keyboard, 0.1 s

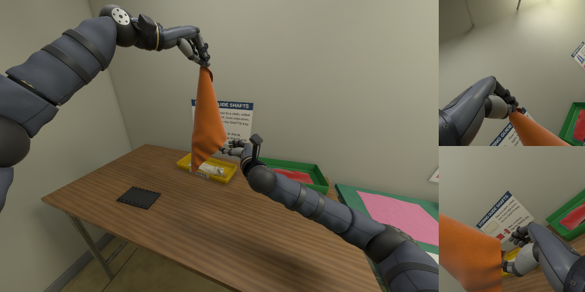R 30 254 516, -76 11 64, 64 -1 76, 46, tips 15 16 124, 21 78 126, 4 78 125, -13 78 121, -27 81 110. L -42 -34 524, 55 69 46, -59 72 -37, 0, tips 10 -43 124, 20 -46 124, 4 -53 127, -13 -47 122, -28 -49 110. Base. Head 0 26. Camera 1399, 0 44 90, 100 0 0

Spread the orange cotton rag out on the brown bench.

-
